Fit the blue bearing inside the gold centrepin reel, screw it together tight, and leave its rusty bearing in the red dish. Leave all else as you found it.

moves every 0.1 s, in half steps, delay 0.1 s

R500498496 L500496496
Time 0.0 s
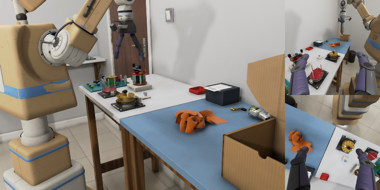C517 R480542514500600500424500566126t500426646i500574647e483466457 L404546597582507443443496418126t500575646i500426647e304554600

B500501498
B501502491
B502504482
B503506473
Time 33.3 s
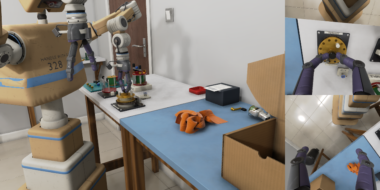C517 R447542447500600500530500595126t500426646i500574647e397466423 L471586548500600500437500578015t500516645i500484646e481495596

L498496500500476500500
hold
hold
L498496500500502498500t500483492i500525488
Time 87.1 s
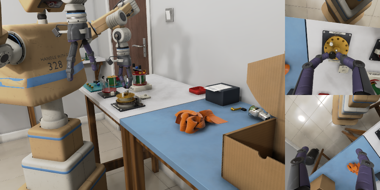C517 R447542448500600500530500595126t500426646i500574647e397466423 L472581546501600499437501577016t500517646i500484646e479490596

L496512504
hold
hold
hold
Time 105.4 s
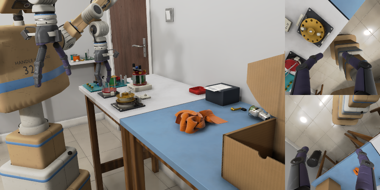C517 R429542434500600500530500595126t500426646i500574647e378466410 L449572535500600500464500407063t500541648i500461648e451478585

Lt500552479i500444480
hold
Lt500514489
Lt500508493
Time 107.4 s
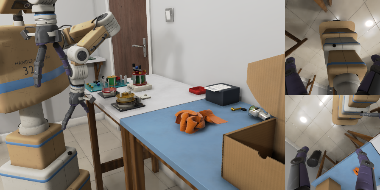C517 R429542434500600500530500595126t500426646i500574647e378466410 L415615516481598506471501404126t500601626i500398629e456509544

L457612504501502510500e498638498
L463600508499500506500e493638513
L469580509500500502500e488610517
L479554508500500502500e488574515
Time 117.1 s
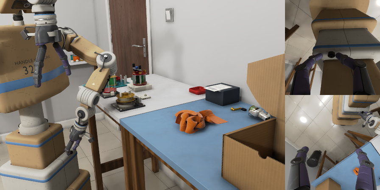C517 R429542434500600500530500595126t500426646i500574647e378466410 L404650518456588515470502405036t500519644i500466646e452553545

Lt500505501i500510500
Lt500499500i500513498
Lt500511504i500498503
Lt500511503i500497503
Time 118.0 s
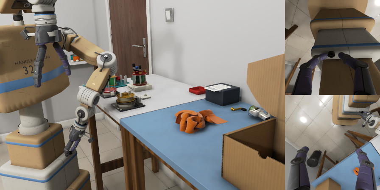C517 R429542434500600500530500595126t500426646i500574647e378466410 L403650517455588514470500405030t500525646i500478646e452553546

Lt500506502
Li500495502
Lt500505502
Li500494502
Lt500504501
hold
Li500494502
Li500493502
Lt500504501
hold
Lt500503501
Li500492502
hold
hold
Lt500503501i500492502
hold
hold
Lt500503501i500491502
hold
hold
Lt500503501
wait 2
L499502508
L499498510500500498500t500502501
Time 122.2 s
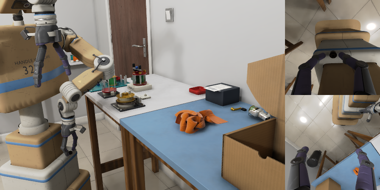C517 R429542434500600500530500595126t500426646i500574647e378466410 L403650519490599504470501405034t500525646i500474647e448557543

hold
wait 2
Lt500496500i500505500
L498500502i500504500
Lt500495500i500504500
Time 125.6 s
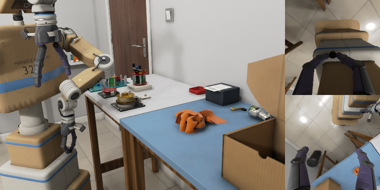C517 R429542434500600500530500595126t500426646i500574647e378466410 L403648518490599503470500405016t500517645i500485646e449556543

hold
hold
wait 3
L500486502
L504472500
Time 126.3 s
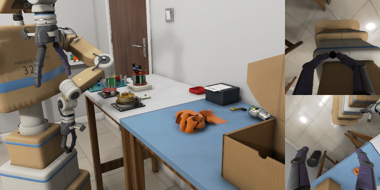C517 R429542434500600500530500595126t500426646i500574647e378466410 L403648518490599503470500405016t500517645i500485646e449555543

L514450497
L523430494
L531414491500498498500e527416491
L539408490501496494500e527394489
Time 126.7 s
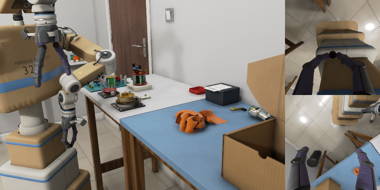C517 R429542434500600500530500595126t500426646i500574647e378466410 L405638517490599503470500405016t500517645i500485646e452549543

L541404492499496492500e519390492
L541404492499494492500e518398506
Re504502500 L543404494499494494500e511390513
L547404496499496494500e510394525
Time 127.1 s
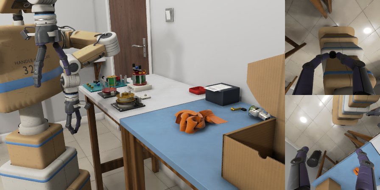C517 R429542434500600500530500595126t500426646i500574647e378466410 L414620515495600501473500404016t500517645i500485646e456528541

L549408509499496494500e510406541
L556412522499496494500e514418560
L561422538499496494500e511416573
L563430550500496496500e508422587
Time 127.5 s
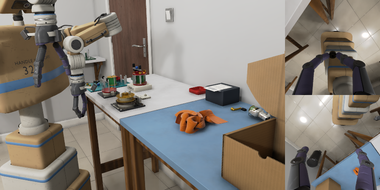C517 R429542434500600500530500595126t500426646i500574647e378466410 L425601516499600500477500403016t500517645i500485646e459507549

L564438563500496496500
L565446571500496496500
L567450575500494496500
L565454573500494496500
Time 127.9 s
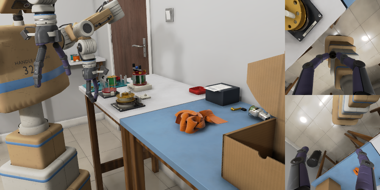C517 R429542434500600500530500595126t500426646i500574647e378466410 L438588528503600499479500402016t500517645i500485646e461494570

L569460573501492492500e482472599
L573466575503490488500e474468586
L575476574504488484500e475478572
L577484572504486480500e476482560
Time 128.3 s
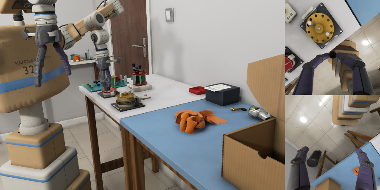C517 R429542434500600500530500595126t500426646i500574647e378466410 L453580543507600499485501401016t500517645i500485646e457488591

L580492570504484478500e481492550
L582496570503482474500e487508549
L582502568503482472500e494518544
L582504568503480472500e496524540
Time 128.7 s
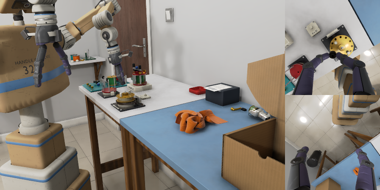C517 R429542434500600500530500595126t500426646i500574647e378466410 L470578558521598503496504400016t500517645i500485646e453487604

L582504568503480472500e496526540
L580504568501482472500e494528542
L580506566499484470500e492530541
L582510564499484466500e496540538
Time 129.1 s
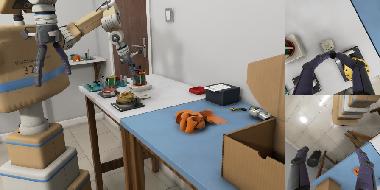C517 R429542434500600500530500595126t500426646i500574647e378466410 L487579572538592507510504401016t500517645i500485646e452492613

L577522556502486460500e507554527
L572536545504490454500
L565546534507496450500e524572502
L556550524509498451500e520588504
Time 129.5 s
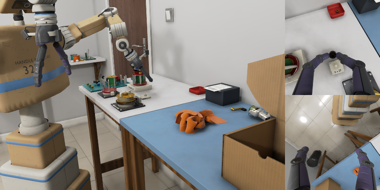C517 R429542434500600500530500595126t500426646i500574647e378466410 L504584584559580513520500402016t500517645i500485646e452502620

L549554517509500453500e513596507
L539552512508502457500e500586516
L525546508505502464500e496554516
L514542505505500472500e507526493
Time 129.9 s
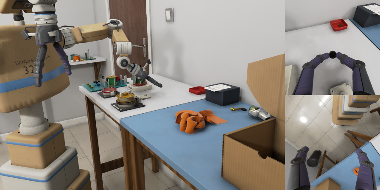C517 R429542434500600500530500595126t500426646i500574647e378466410 L516594589580557517521500402016t500517645i500485646e454519622

L504530498502500482500e519504472
L499526494501502488500e512514483
L497518494e500524498
L492510497500500496500e496526504
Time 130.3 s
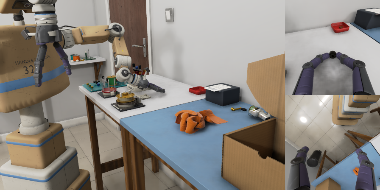C517 R429542434500600500530500595126t500426646i500574647e378466410 L518602590587545519521500402016t500517645i500485646e455523621

L494502495e500514498
hold
hold
hold
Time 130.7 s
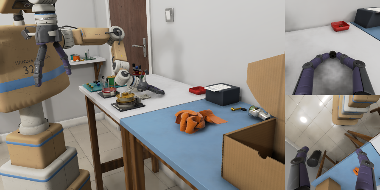C517 R429542435500600500530500595126t500426646i500574647e378466410 L517604590588544519521500402016t500517645i500485646e455527621

hold
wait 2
L496496500
L494496499
hold
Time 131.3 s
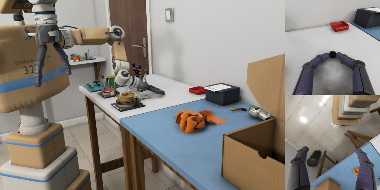C517 R429542434500600500530500595126t500426646i500574647e378466410 L518604590588544519521500402016t500517645i500485646e455526621

hold
hold
L496498500
hold
L496500500e496510504
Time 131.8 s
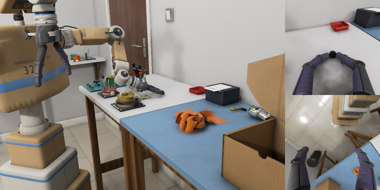C517 R429542434500600500530500595126t500426646i500574647e378466410 L517604590588544519521500402016t500517645i500485646e455526621

L496500500e495514506
L494500499
L498496500
hold
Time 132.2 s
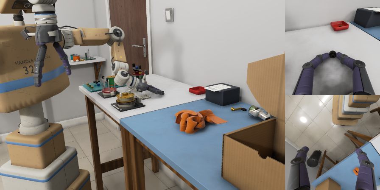C517 R429542434500600500530500595126t500426646i500574647e378466410 L517604589588544519521500402016t500517645i500485646e455528621

hold
L496498500
hold
hold
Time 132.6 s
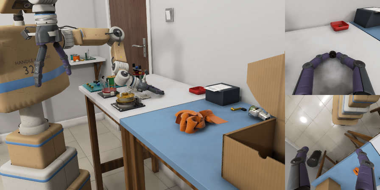C517 R429542434500600500530500595126t500426646i500574647e378466410 L517604589588544519521500402016t500517645i500485646e455528622

Lt500489496i500519492
Lt500495498i500508497
L496498500t500501500i500499500
Lt500503500i500497500
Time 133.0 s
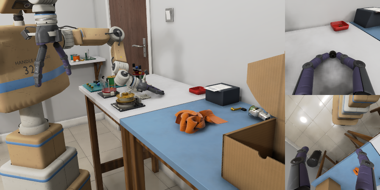C517 R429542434500600500530500595126t500426646i500574647e378466410 L517604589588544519521500402017t500518646i500484646e455527622

Lt500504500i500496500
Lt500508500i500492500
Lt500506500
hold
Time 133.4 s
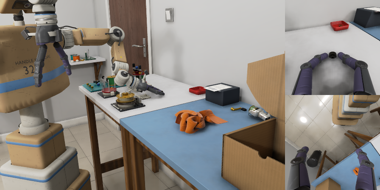C517 R429542434500600500530500595126t500426646i500574647e378466410 L517604589588544519521500402029t500524646i500478646e455527621

hold
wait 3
L494498499
L494498497498500504500
L496496498497500508500
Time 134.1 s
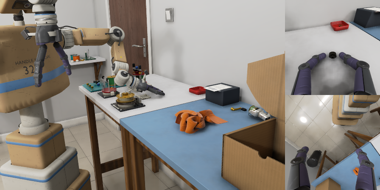C517 R429542434500600500530500595126t500426646i500574647e378466410 L517604589588544519521500402035t500526646i500475646e455527621

L496496496497502514500
L500492498496502518500
L502488504496500518500
L505486507496500524500
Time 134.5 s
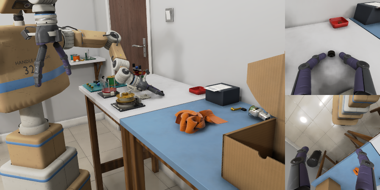C517 R429542435500600500530500595126t500426646i500574647e378466410 L516605588584552517520500402035t500526646i500475646e448534629

L506486503493500533500
L506488505492500541500
L506488505492498545500
L506488501491500547500
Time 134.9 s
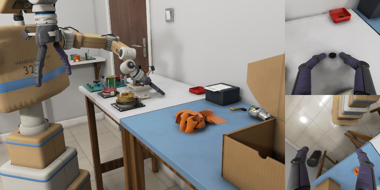C517 R429542434500600500530500595126t500426646i500574647e378466410 L517603590571569514520499402035t500526646i500475646e447535629

L506490501491500547500
L504492498491500547500
L504492498491500547500e541466446
L504492498491500549500e547456430
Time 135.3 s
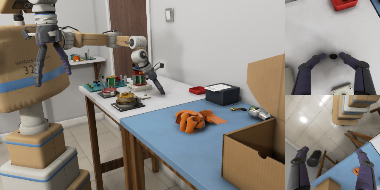C517 R429542435500600500530500595126t500426646i500574647e378466410 L518603590545589509521500402035t500526646i500475646e453531623

L504494500491500547500e546458416
L502496500492500543500
L500498500493500535500e541480389
L498498500495498528500
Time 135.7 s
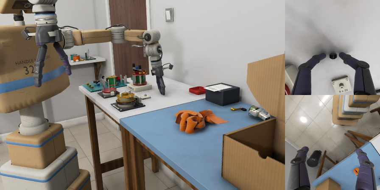C517 R429542434500600500530500595126t500426646i500574647e378466410 L519603590512599503520500402035t500526646i500475646e462523608

L500498500496498518500e526508378
L500492498497498510500
L500488502500500504500
L496490502
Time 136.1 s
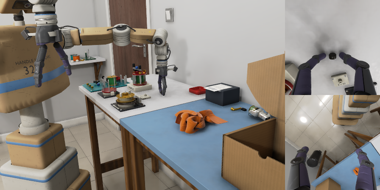C517 R429542434500600500530500595126t500426646i500574647e378466410 L519603590497600499521500402035t500526646i500475646e467523586

hold
hold
hold
hold
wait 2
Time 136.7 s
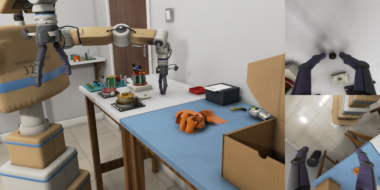C517 R429542434500600500530500595126t500426646i500574647e378466410 L519602590497600499521500402035t500526646i500475646e468523584

hold
L490498501
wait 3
Lt500496500i500503500
L490498497t500497500i500505499
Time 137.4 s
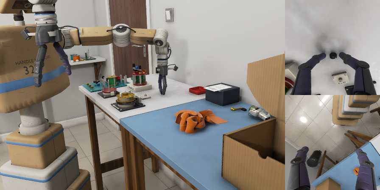C517 R429542434500600500530500595126t500426646i500574647e378466410 L519603590496600499521500402035t500526646i500475646e468523585

L488498497i500503500
L490500497t500497499i500506499e499496510
L490500499t500499501i500500501e499496512
L492500499t500495499i500507498e499496508
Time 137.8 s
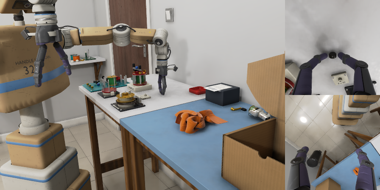C517 R429542434500600500530500595126t500426646i500574647e378466410 L518603590496600499521500402026t500522645i500480646e467523586

L492500499t500501501i500498501e502500504
Le502500502
L494500499e500498502
Le500496500
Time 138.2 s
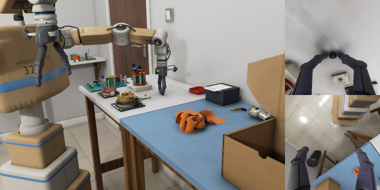C517 R429542434500600500530500595126t500426646i500574647e378466410 L518604590497600499521500402026t500522646i500479646e467522588

L494500499
hold
L494496499
Lt500501500i500498500
hold
Li500499500
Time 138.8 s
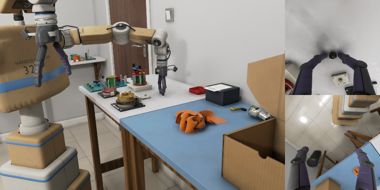C517 R429542434500600500530500595126t500426646i500574647e378466410 L518604590497600499521500402028t500523646i500478647e467521589

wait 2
Lt500495500i500505500
hold
Lt500495500i500505500
Lt500495500i500505500
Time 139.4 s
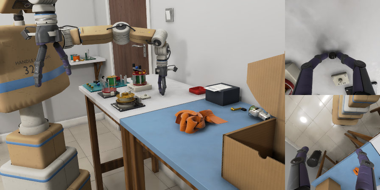C517 R429542434500600500530500595126t500426646i500574647e378466410 L518604590497600499521500402021t500519646i500481647e467521589

Lt500495500i500505500
Lt500496498i500507497
L492498499t500491496i500515494
Lt500486493i500523489
Li500521491
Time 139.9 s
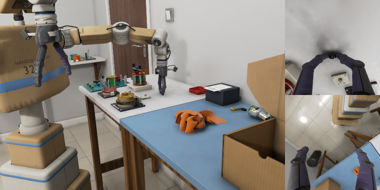C517 R429542434500600500530500595126t500426646i500574647e378466410 L518604590497600499521500402017t500517646i500483646e467521590

Lt500485494i500522491
hold
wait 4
Le502498498
Le500496500
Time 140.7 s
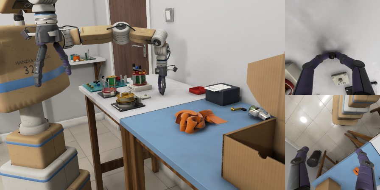C517 R429542434500600500530500595126t500426646i500574647e378466410 L518604590497600499521500402016t500516646i500484646e467521590

Le499488506
L492492499500498496500
L490488501503498488500
L492486501506500478500
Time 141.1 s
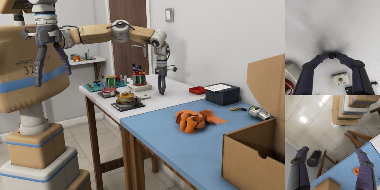C517 R429542434500600500530500595126t500426646i500574647e378466410 L518603590497600500521500402016t500516646i500484646e466518593

L492486499507500469500
L492490497508500459500e465502589
L490494495509500453500e464518583
L490498497509502453500e470522563
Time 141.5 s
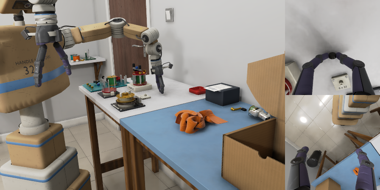C517 R429542434500600500530500595126t500426646i500574647e378466410 L517602590518598505522501402016t500516646i500484646e460515611

L492498495509502453500e473514546
L492500497511502453500e481518532
L492500495511500453500
L490502497510500455500
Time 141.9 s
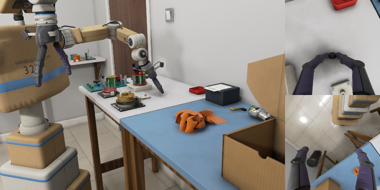C517 R429542434500600500530500595126t500426646i500574647e378466410 L517601590550586511521500402016t500516646i500484646e454519622

L492502497509500453500
L492504497509502453500
L490508495509502453500e498526498
L488512495508500459500e516508481
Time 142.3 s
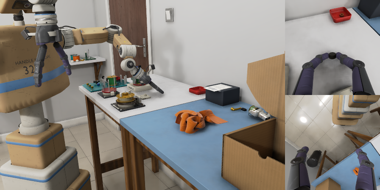C517 R429542434500600500530500595126t500426646i500574647e378466410 L517602589574565516521500402016t500516646i500484646e452525625

L488512499507498469500e535486445
L490510501506498478500e554476415
L498496500504500484500e547480410
Le523494446
